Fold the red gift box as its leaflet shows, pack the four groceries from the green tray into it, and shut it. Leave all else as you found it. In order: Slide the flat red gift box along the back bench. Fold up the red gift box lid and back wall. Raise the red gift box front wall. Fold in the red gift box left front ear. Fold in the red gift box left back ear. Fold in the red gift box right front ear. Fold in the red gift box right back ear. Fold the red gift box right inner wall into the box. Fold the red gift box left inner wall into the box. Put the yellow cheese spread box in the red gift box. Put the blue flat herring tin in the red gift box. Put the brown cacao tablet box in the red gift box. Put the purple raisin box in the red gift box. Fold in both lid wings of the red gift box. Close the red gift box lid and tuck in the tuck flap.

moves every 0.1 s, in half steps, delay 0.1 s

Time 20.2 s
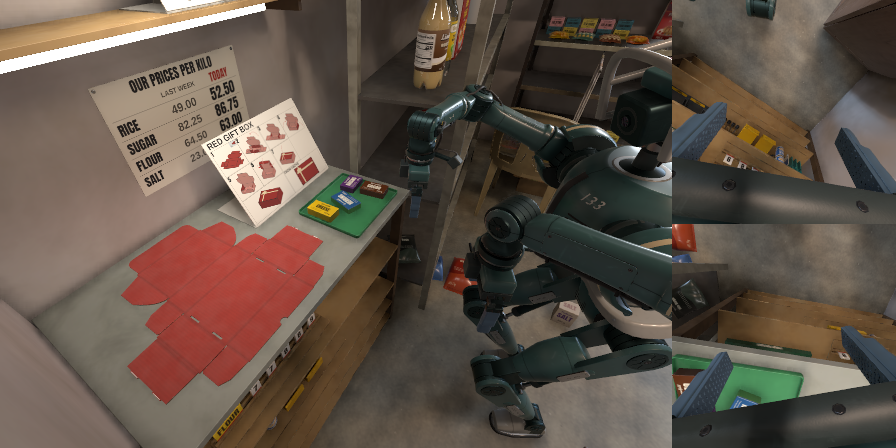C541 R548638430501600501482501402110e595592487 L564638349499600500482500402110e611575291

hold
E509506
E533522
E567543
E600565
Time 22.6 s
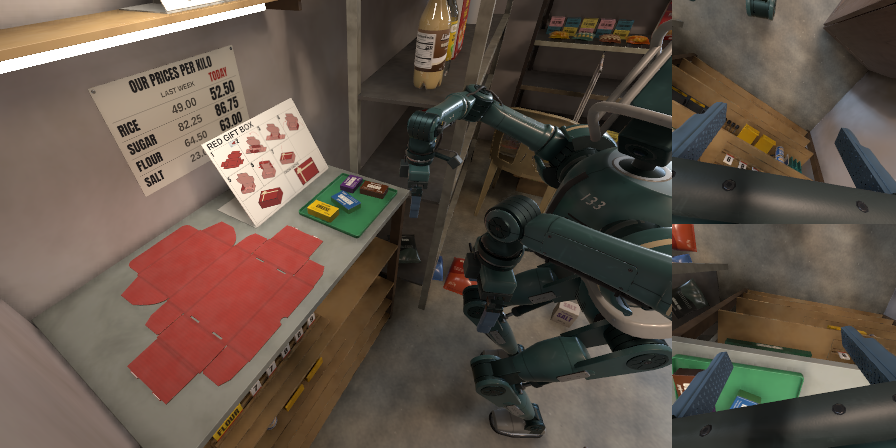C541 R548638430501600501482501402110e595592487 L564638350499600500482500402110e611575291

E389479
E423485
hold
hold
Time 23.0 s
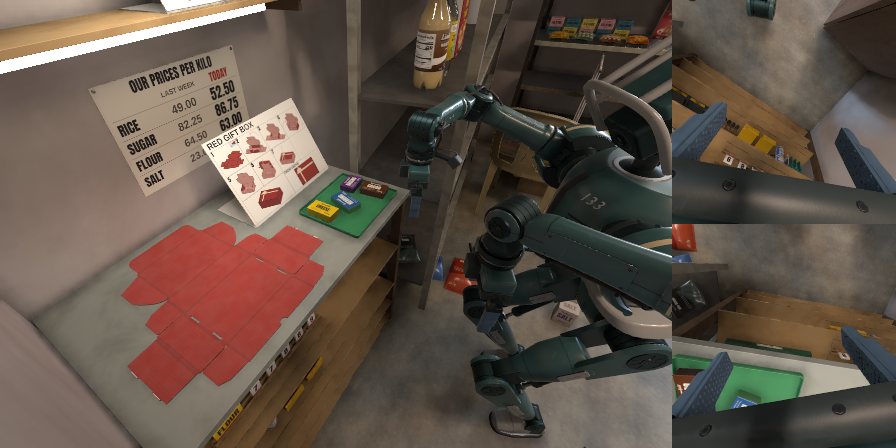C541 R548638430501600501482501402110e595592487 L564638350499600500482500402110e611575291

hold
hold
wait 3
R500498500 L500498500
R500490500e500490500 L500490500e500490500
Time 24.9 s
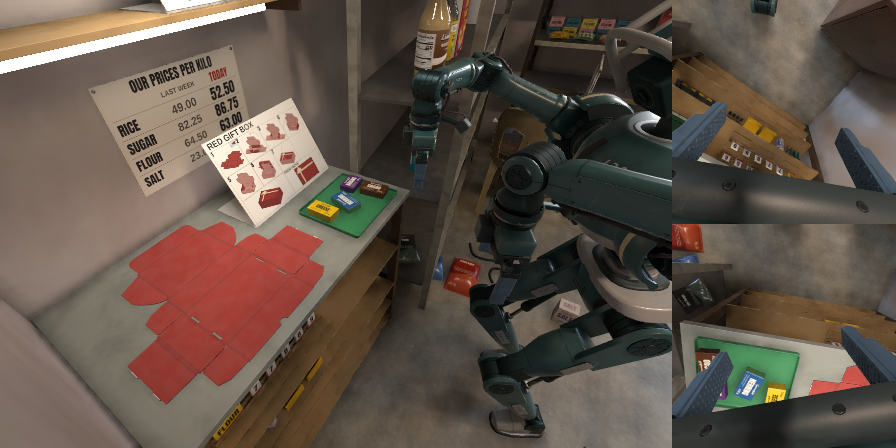C541 R548614430501600501482501402110e596570487 L564614350499600500482500402110e611553291

R500458500e500460500 L500460500e500460500
R500458500e500458500 L500458500e500458500
R500458500e500458500 L500458500e500458500
R500460500e500460500 L500462500e500460498
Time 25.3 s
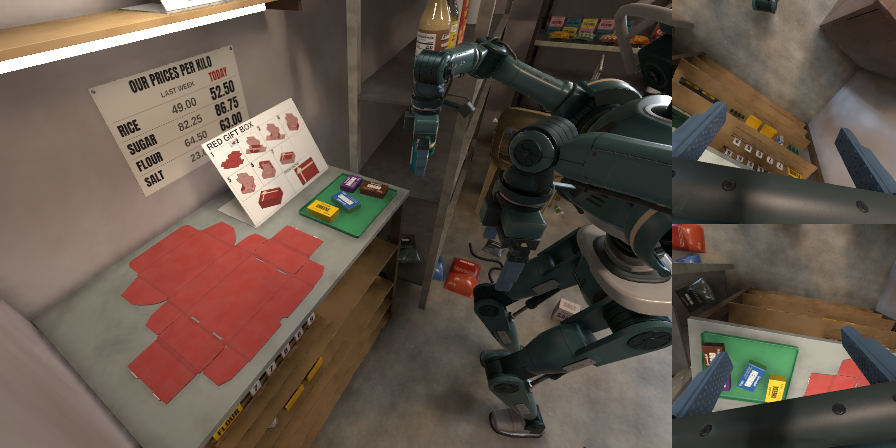C541 R548605430501600501482501402110e596561487 L564605350499600500482500402110e611545291

R500460500e500460500 L500460500e500460500
R500460500e500460500 L500460500e500460500
R500460500e500458500 L500458500e500458500
R500458500e500458500 L500458500e500458500
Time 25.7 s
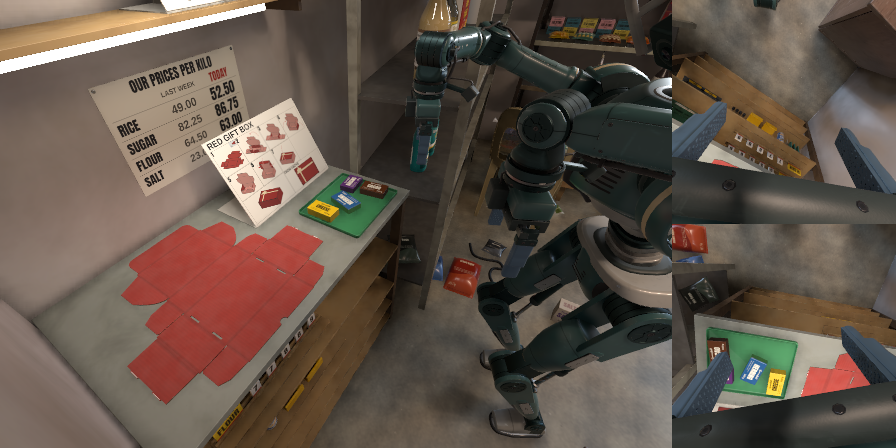C541 R548597430501600501482501402110e596553487 L564597350499600500482500402110e611536291

R500460500e500460500 L500460500e500458500
R500460500e500460500 L500460500e500460500
R500460500e500460500 L500462500e500460500
R500464500e500462500 L500464500e498462498
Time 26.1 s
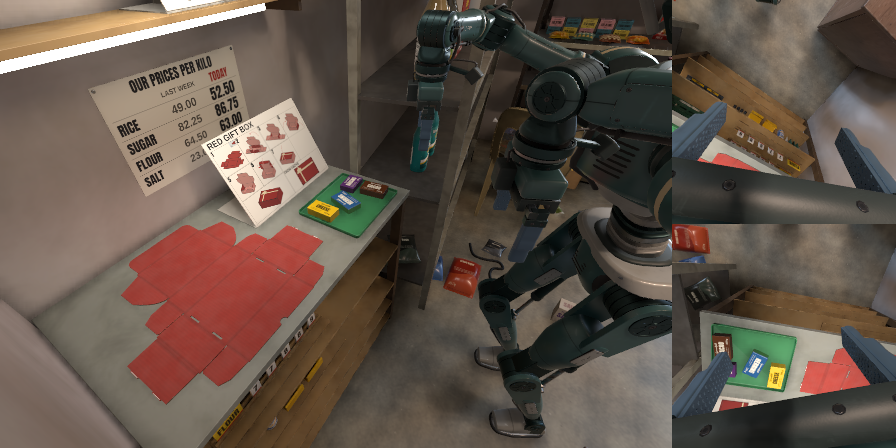C541 R548589430501600501482501402110e596544487 L564590350499600500482500402110e611527291

R500470500e498464502 L500470500e496462498
R500482500e498476502 L500482500e498472498
Re500488502
hold
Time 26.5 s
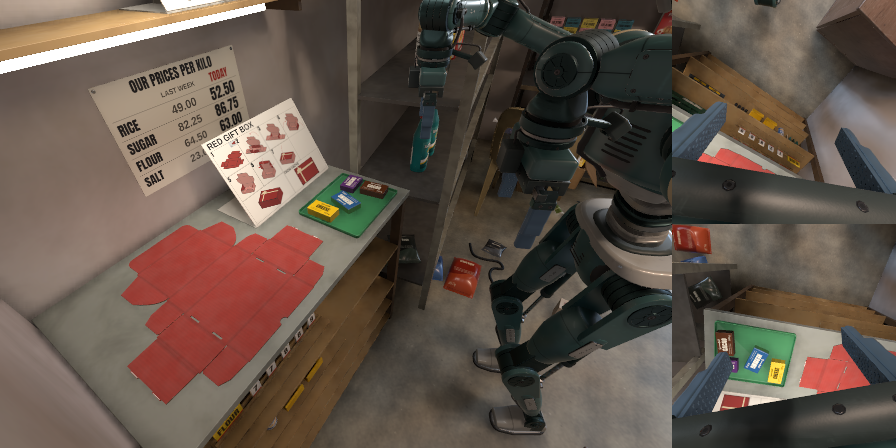C541 R548582430501600501482501402110e595537487 L564582350499600500482500402110e611520291

L500498500
hold
hold
hold
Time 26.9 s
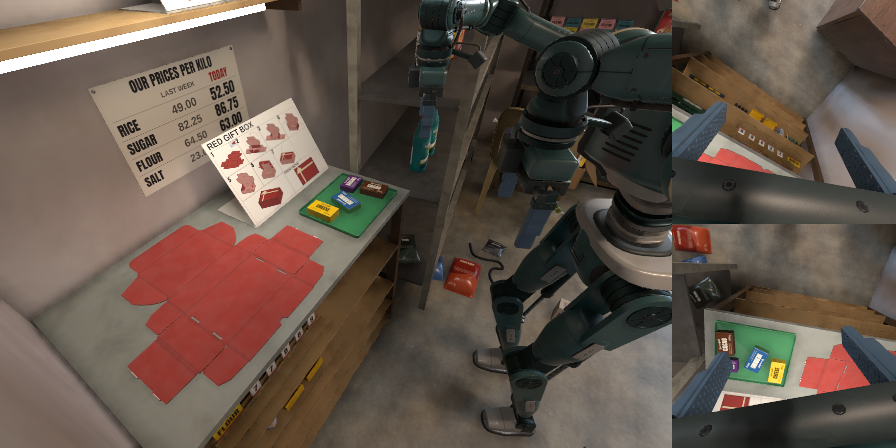C541 R548582430501600501482501402110e595537487 L564582350499600500482500402110e611520291

L500500502502498500500
L500500504508492498500
L498498508516482496500
L496496514524472494500e512514484
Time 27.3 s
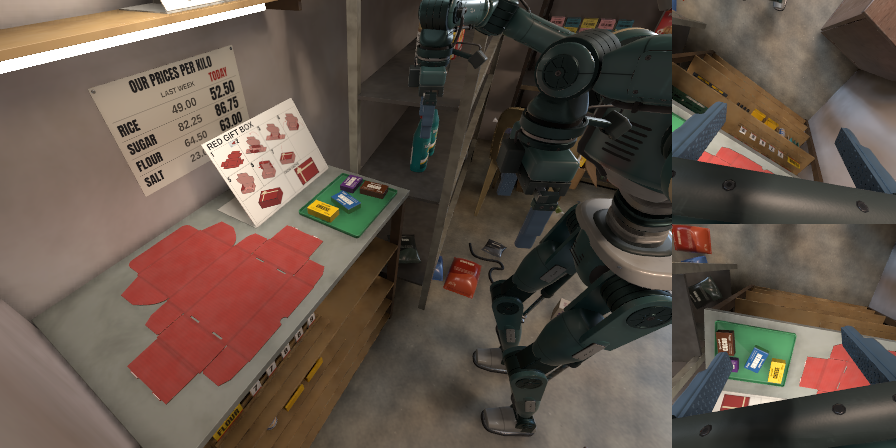C541 R548582430501600501482501402110e595537487 L564582350500600504486504401110e611520290

L494494520534462492500e518518480
L490490526542454490500e520526472
L484482530550444484500e520534468
L476472532560436478500e522542464
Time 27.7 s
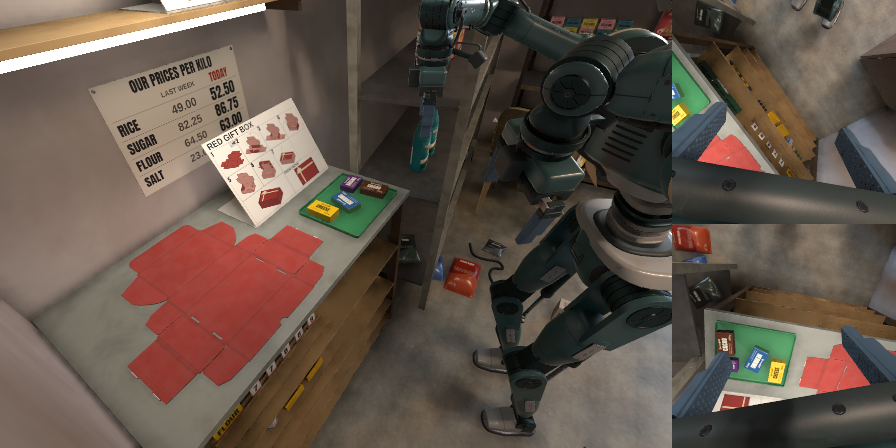C541 R548582430501600501482501402110e595537487 L563581355502595530516529406110e614525286

L464462530568428472500e524552462
L450450526576420464500e524560462
L436438514584416454500e524566464
L420430496592414444500e524576464
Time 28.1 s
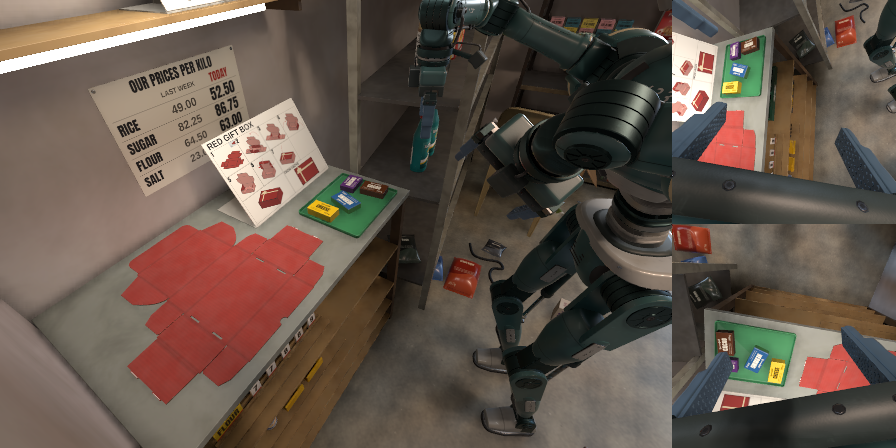C541 R548582430501600501482501402110e595537487 L554572361492569572567557453110e619535278

L406430474600416434500e518588468
L390438448608418422500e510598474
L380456424616424412500e504604482
L372486404624428402500e500608490
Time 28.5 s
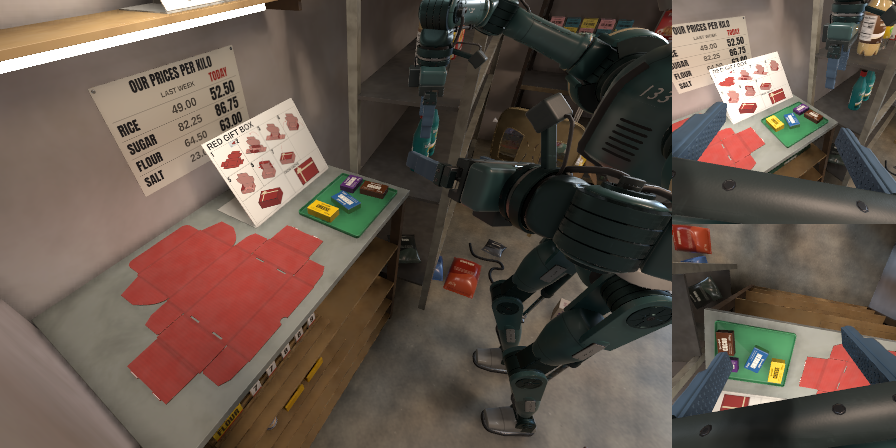C541 R548582430501600501482501402110e595537487 L534558353462516591592516535110e622552272

L370526394630436394500e492614500
L374574398636446388500e484612510
L382622418640454382500
L396674454640462376500
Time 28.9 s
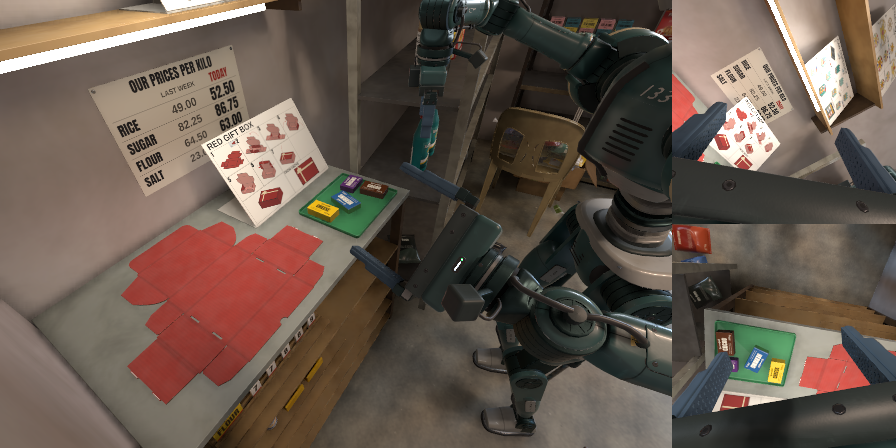C541 R548582430501600501482501402110e595537487 L508567332424485563543415532110e621574271

L420704502636470374500
L444714548610474388500
L462696576574476406500
L470644582546478426500
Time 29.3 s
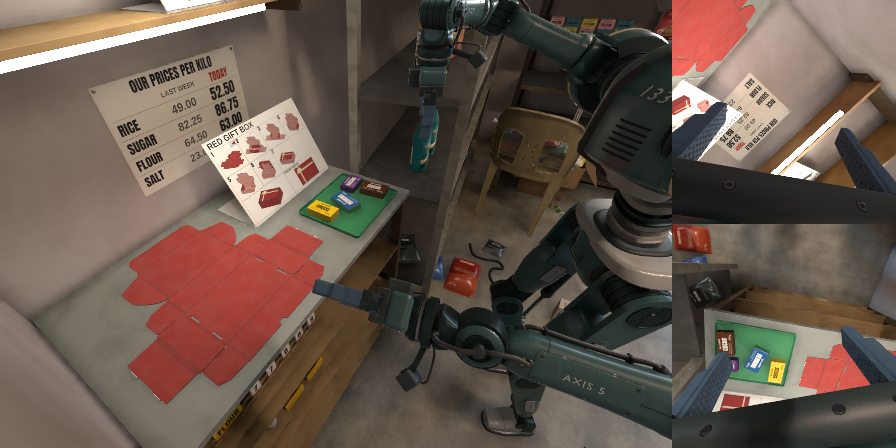C541 R548582430501600501482501402110e595537487 L492609335410514541465420450110e612595280

L476592582534480436500
L484560586530482440500
L496548594526486442500
L504540596520490446500e446526578
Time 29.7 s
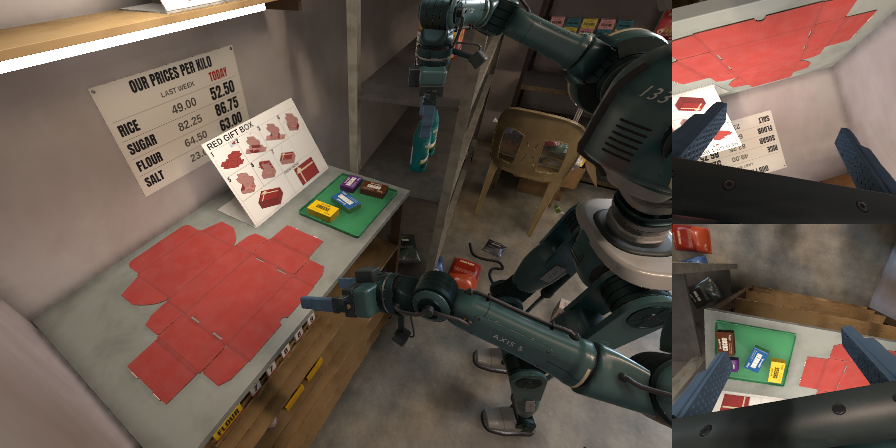C541 R548582430501600501482501402110e595537487 L488628353418544537445458428110e601609296

L502526548508486458500e464530572
L500520488496478468500e486536564
L504524448492474472500e500538556
L512534440492472472500e504536554
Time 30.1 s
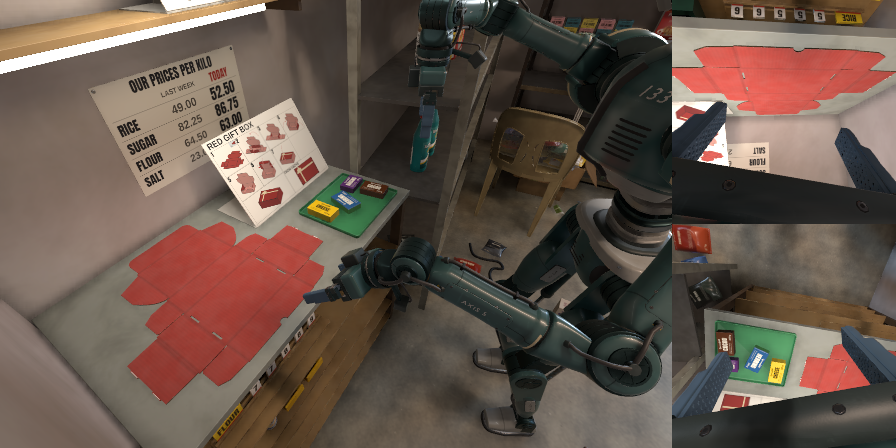C541 R548582430501600501482501402110e595537487 L488634359430565530445478419110e593615311

L520544442494472470500e506534552
L530548446496474468500e508530550
L538552450498476466500e508526546
L544550456500480468500e510522540
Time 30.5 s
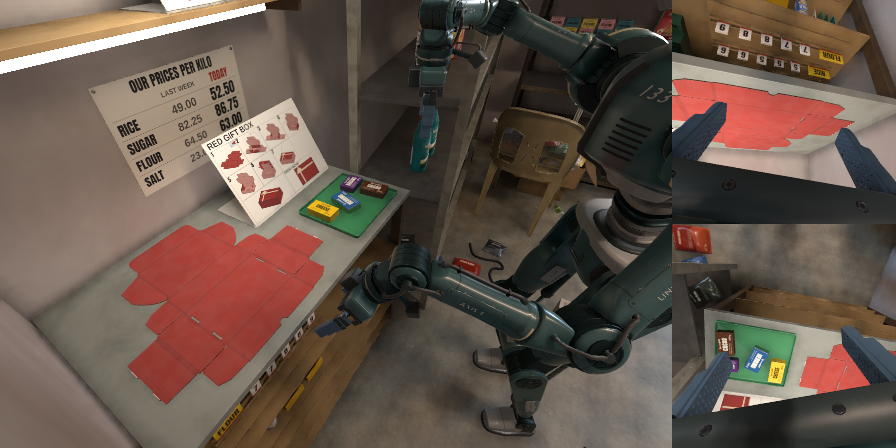C541 R548582430501600501482501402110e595537487 L493643348442580516457487410110e594622321

L544548464500482470500e510520536
L544544472500484474500e508516530
L540538480502486476500e508514526
L534530484502490480500e506510520
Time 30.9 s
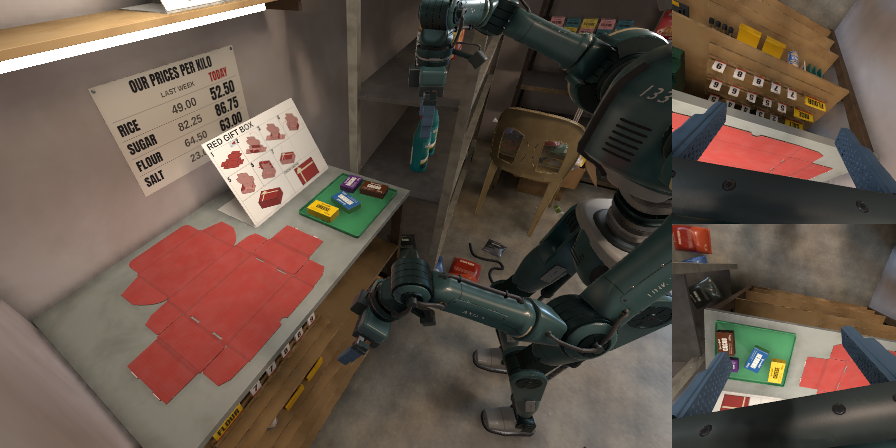C541 R548582430501600501482501402110e595537487 L503652341458590510467496406110e597627329

L526524488500492484500e504506516
L518516494500496490500e502504510
L510508498500498494500e502502506
hold
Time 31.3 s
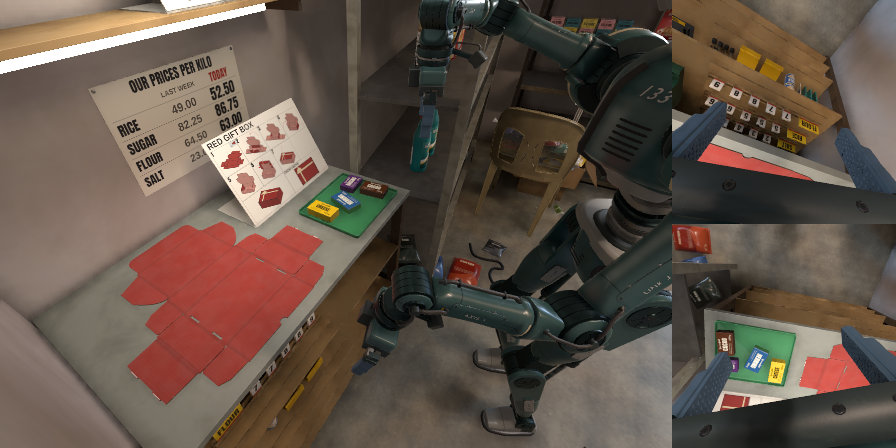C541 R548582430501600501482501402110e595537487 L508657340467594510471500404110e598628332

hold
hold
B502502499
B507506496
L498500498 B513511493
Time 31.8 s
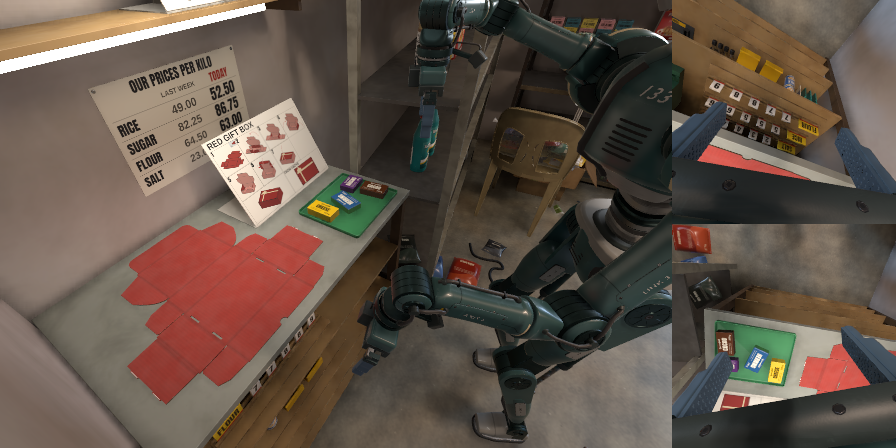C541 R548582430500600501482501402110e595537487 L507657340467594510471500404110e597628333

B519516489
B524520487
B529524484
B534527482
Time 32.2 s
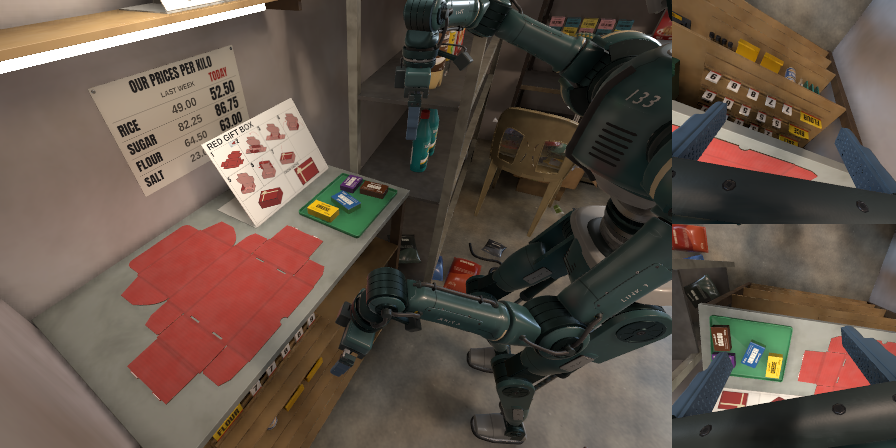C541 R539582428501600501479501402110e590537484 L496657339468594511468500405110e587628330

B538531479
B541533477
B543535476
B545537475
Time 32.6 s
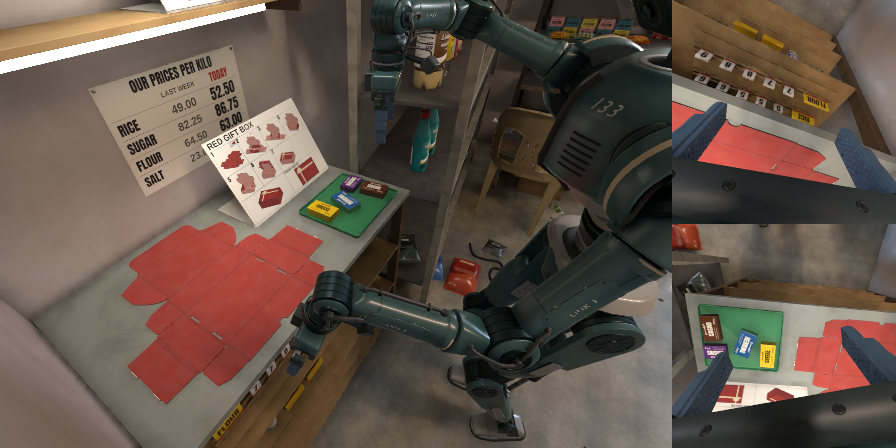C541 R523582426501600501473501404110e577537479 L474657340469594513463500407110e566628325

B547538475
B547538474
B547538474
B545537475
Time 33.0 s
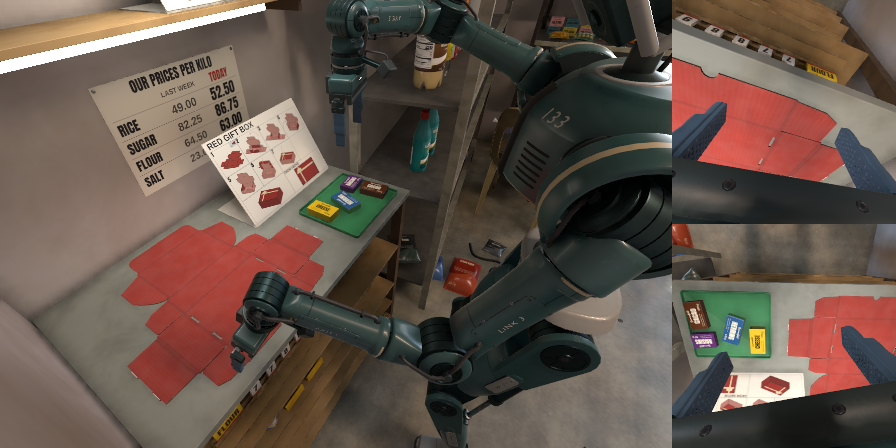C541 R503582425501600501466501406110e562537474 L448657342470594515456500410110e539628321

B544536476
B541533477
B538531479
B533527482
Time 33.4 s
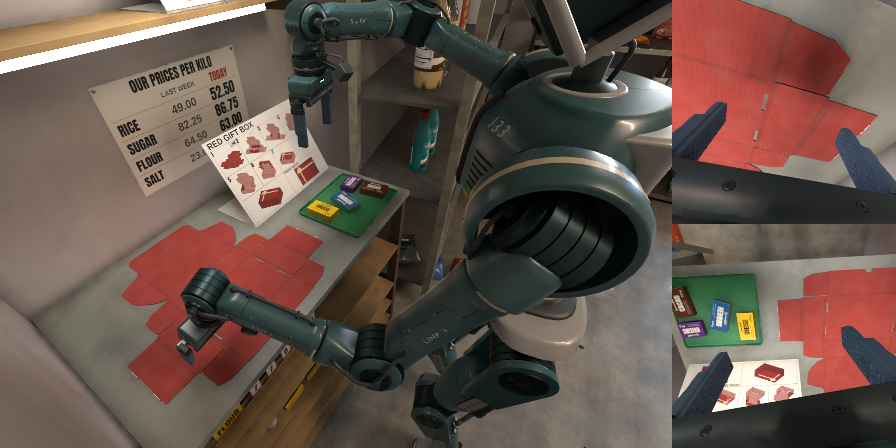C541 R484582425501600500459501409110e546537470 L424657346471594517450500414110e512628319

B530524484
B525520486
B519517489
B514512492
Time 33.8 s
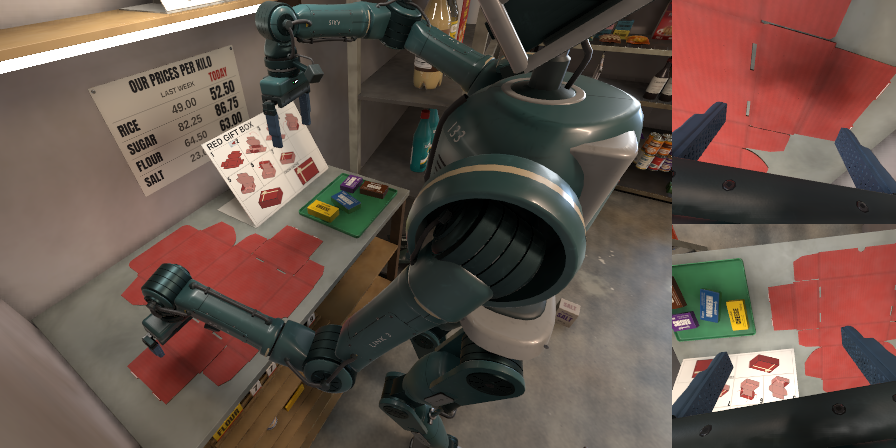C541 R472582426501600500455501411110e535537468 L408657350472594518446500416110e494628319

B508507495
hold
hold
hold
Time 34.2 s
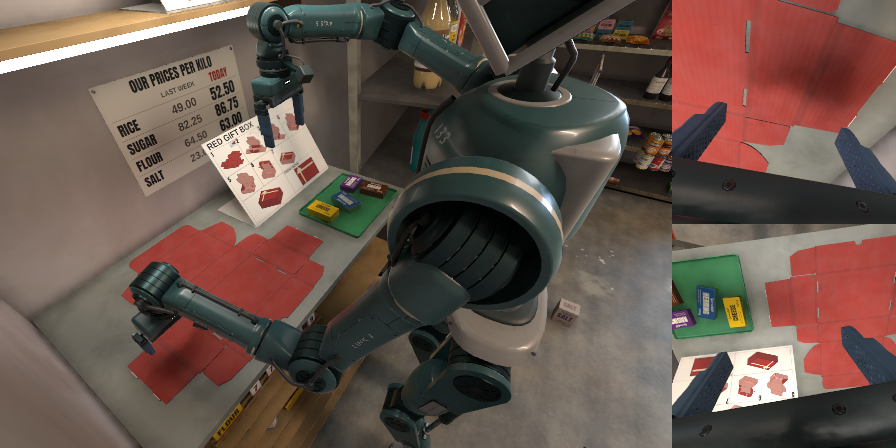C541 R469582426501600500454501411110e532537467 L404657351472594519445500417110e488628319

hold
hold
hold
R499502496498502501500
R495508491496504501500
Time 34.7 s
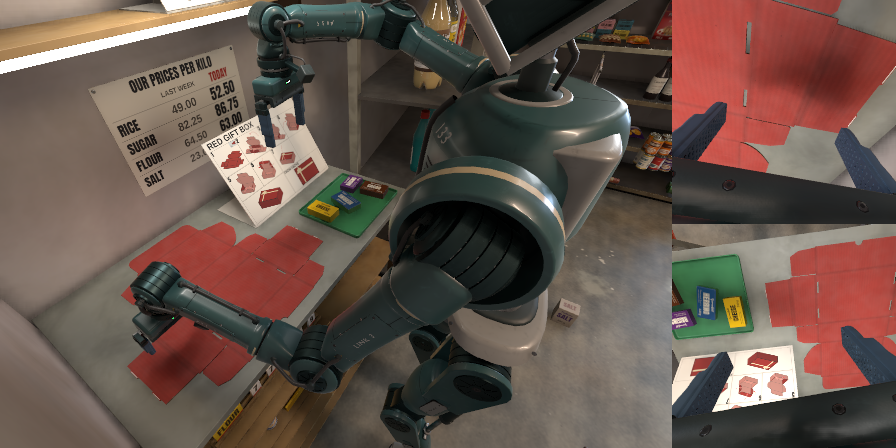C541 R470582426501600500454501411110e532537467 L405657351472594519445500417110e488628319

R489516485492506502500
R482524476487510504500
R477532467481514506500
R474536458477520507500
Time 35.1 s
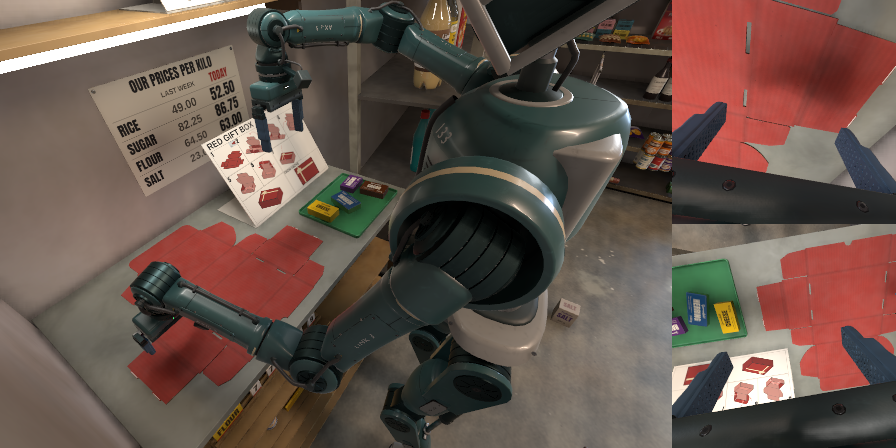C541 R468585423499600495450495414110e531539467 L405657351472594519445500417110e488628319

R471542448473524506500e487548506
R467544441468526506500
R463546434463530503500
R464544430459536502500
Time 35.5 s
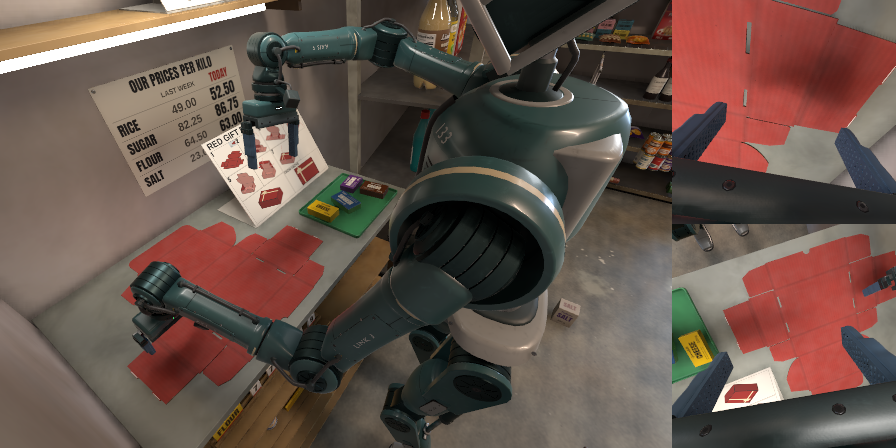C541 R462594412492597477437477425110e528548468 L405657351472594519445500417110e488628319

R462544424452542500500e490572503
R461540420447546497500e492584500 Le500500500
R460536418441548493500e495590497
R459530421436552488500e498588494
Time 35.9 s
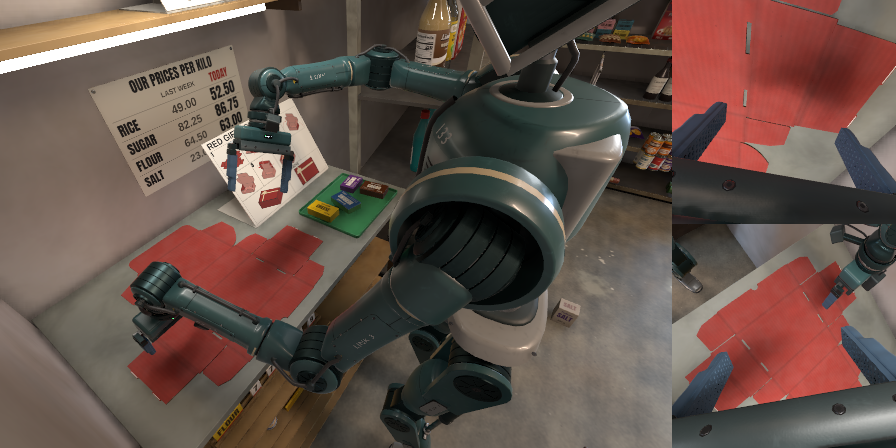C541 R454603397482585450420458458110e525562467 L405657351472594519445500417110e488628319

R458526425430556482500e503594491
R457518436424558477500e512598490
R454514447421560474500e516600485
R455512462415562468500e523604480
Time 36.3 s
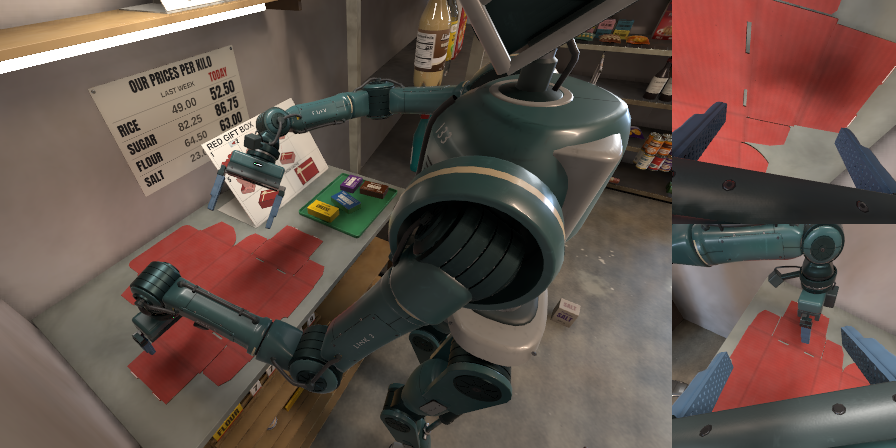C541 R445608381466557425408462513110e526581465 L404657351472594519445500417110e488628319

R456512478410562465500e532606474
R458514500407560462500e539604471
R461522522404562460500e546602467
R467532544402562461500e553598463
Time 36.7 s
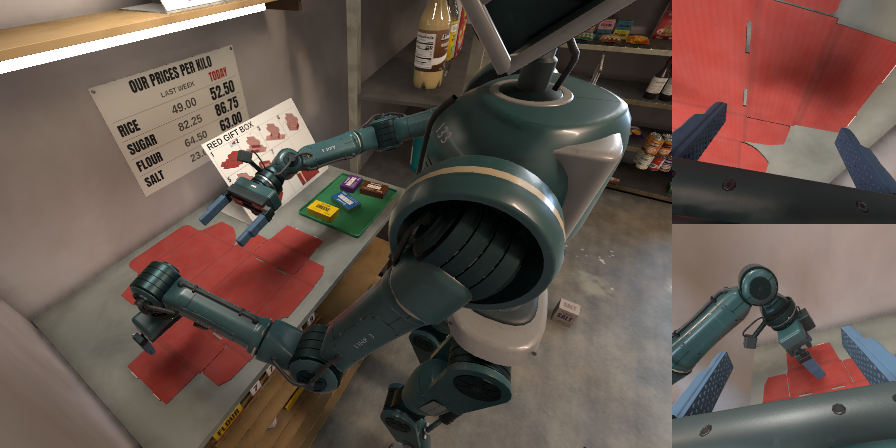C541 R436610376440519422422511562110e531602460 L404657351472594519445500417110e488628319

R476536560396560463500e560592458
R483506566388556468500e550572459
R483440562378544477500e523540466
R484382557368532486500e496512474
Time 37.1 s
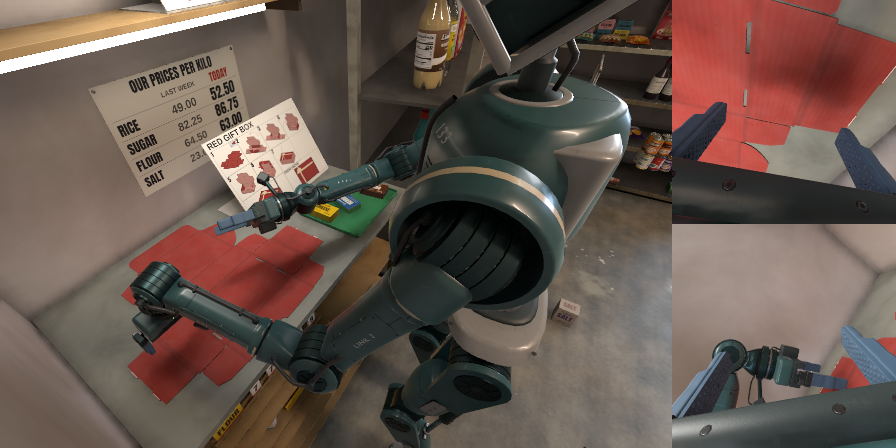C541 R430615387413490451461575554110e542620452 L405657351472594519445500417110e488628319

R490362555364522494500e481496479
R499376557367514495500e478490482
R509398556369510496500e478490482
R515418556372508500500e480490481
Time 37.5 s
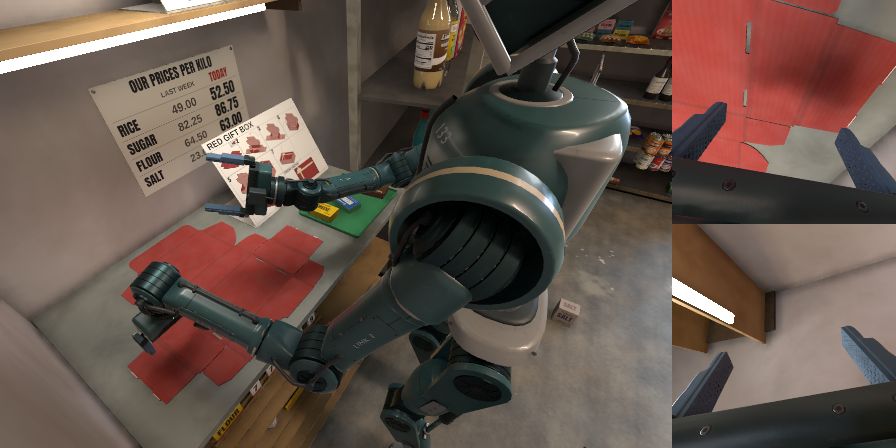C541 R428590399405469489473592473110e540621448 L404657351472594519445500417110e488628319

R519442549379506500500e480492481
R520462544383506500500e480490481
R521484540388508497500e481492481
R515520543402516488500e484496476
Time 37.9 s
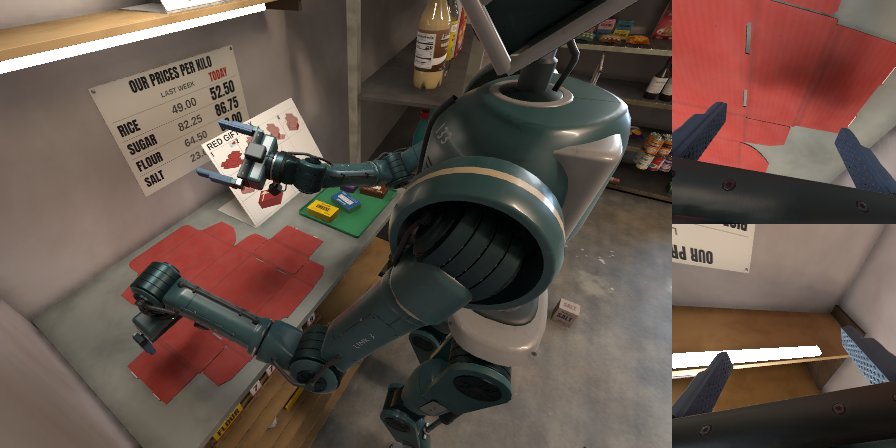C541 R432577409405476520472537412110e536619444 L405657351472594519445500417110e488628319

R505576551424528469500e491504465
R499638559446536446500e499514454
R506686561461534426500
R518704553465526419500
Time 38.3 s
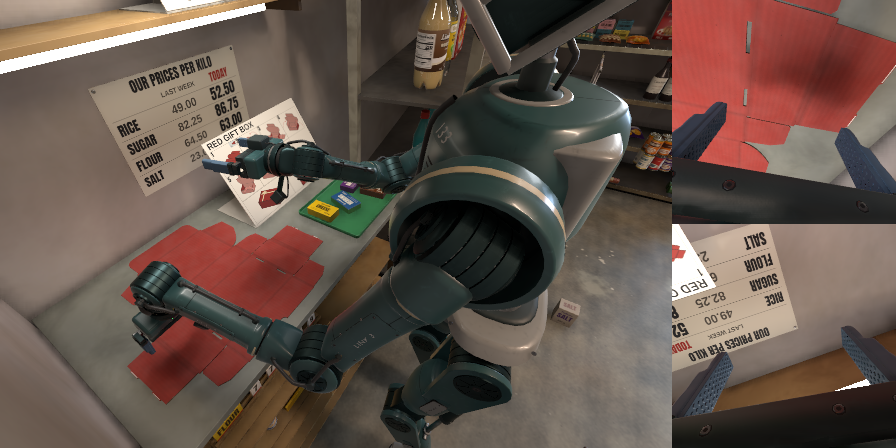C541 R433591420410513542457492410110e534620438 L404657351472594519445500417110e488628319

R533688538466516423500
R544668520466508431500e513516469
R550644506467502441500e514516471
R550620493468500449500e511514476
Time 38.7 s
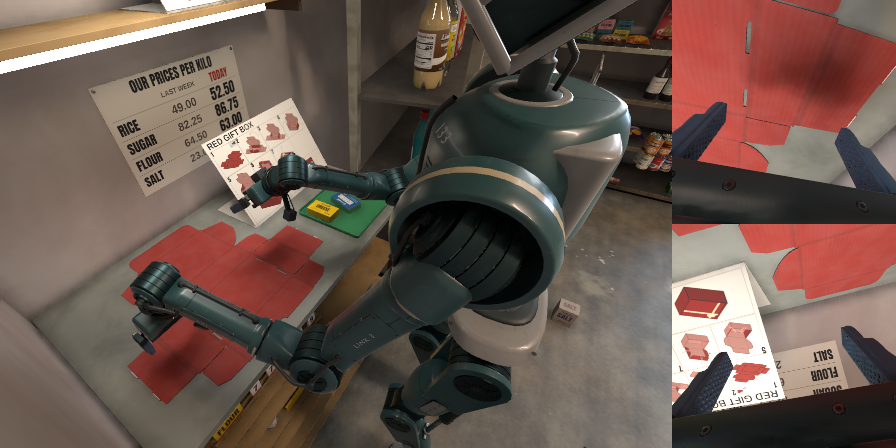C541 R439630428439567543442499418110e537624430 L404657351472594519445500417110e488628319

R548600487472498456500e507510481
R541578483477498465500
R535556485482498474500
R526540488486498481500
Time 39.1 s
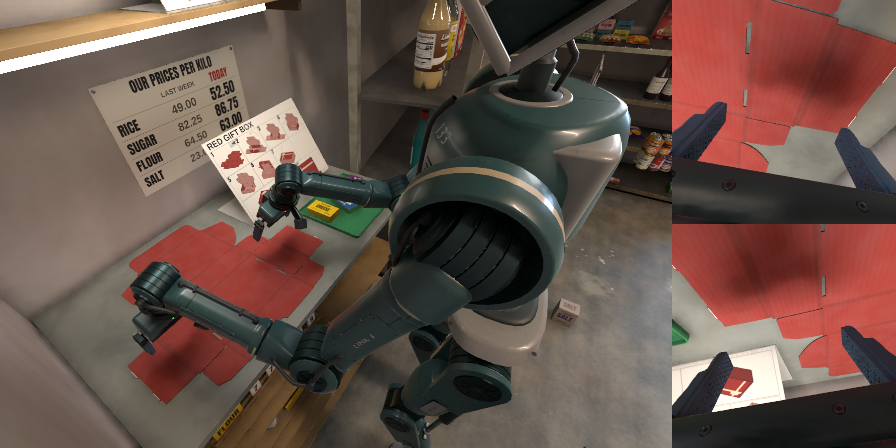C541 R449652426464589526443501418110e539626426 L405657351472594519445500417110e488628319

R515522493491498490500
hold
hold
R500500500
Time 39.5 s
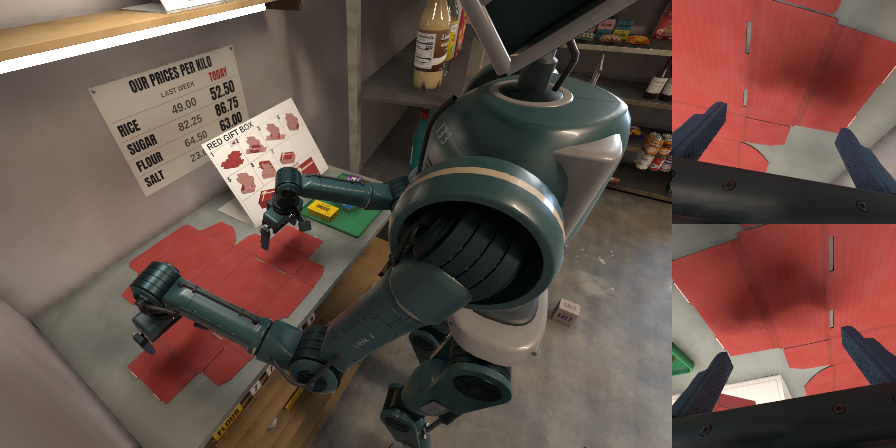C541 R452657424471594519444500417110e539627425 L405657351472594519445500417110e488628319

hold
R500500500500500500460 L500500500500500500460
R494504502500500500460 L495506504500500500460
R489510504500500500460 L488512510500500500460
R485514505500500500460 L485516513
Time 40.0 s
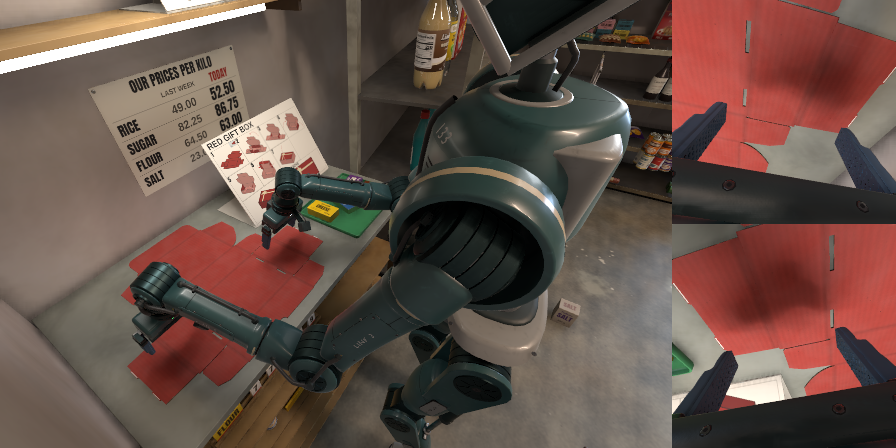C541 R452658425472594519444500417095e539627425 L404658352472594519445500417110e488628319

R485514507500502500460 L485516513
R485512507500502500460 L485516513500502500460
R483512505500500500460 L485518513500502500460
R485514505500500500460 L483516514500500500460
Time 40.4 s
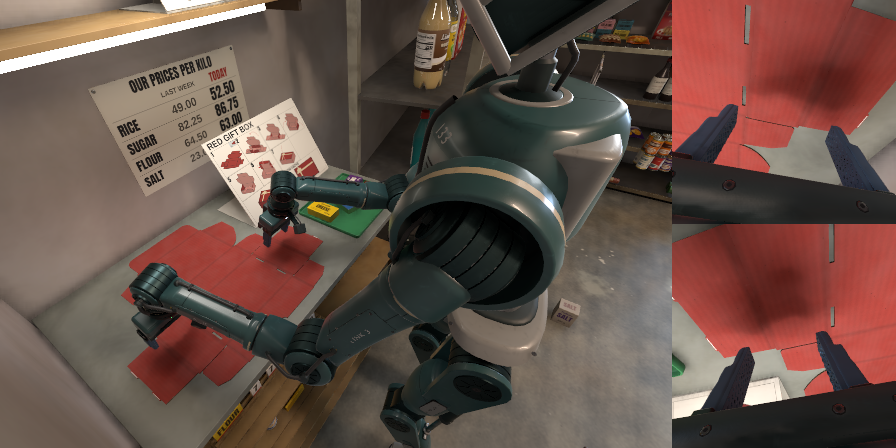C541 R449661426472594519444500417063e537625425 L401661354472594519444500417089e486627321

R485514507500500500460 L485516513500500500460
R485514507500500500460 L485516513501500502460
R485514505500500500464 L486516510501500502460
R487518504 L486518510500500500460
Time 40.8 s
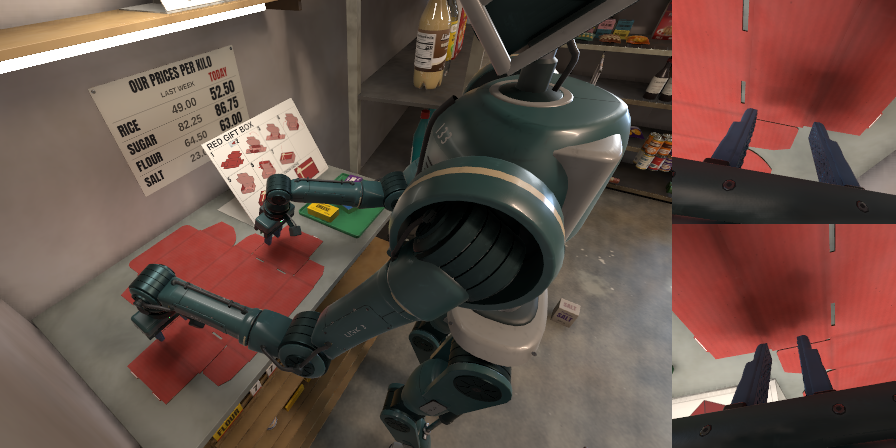C541 R445664427472594519444500417023e535623425 L398664357472594519444500417049e484625323

R487520504 L486522510500500500460
R490528503 L490530509500500500465
R496536501 L495538504
R502536499 L502536499
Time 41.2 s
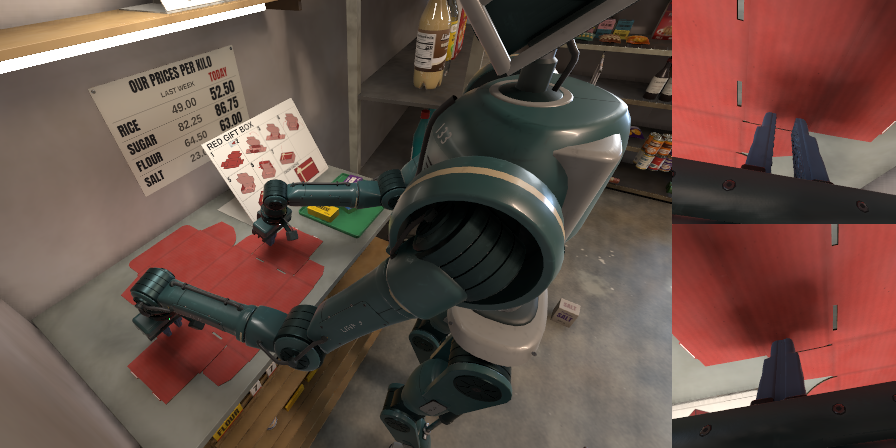C541 R443669428472594519443500418000e533621425 L395670359472594519444500417013e482623325

R507530496 L505530496
R505518496 L507520496
R505518496
hold
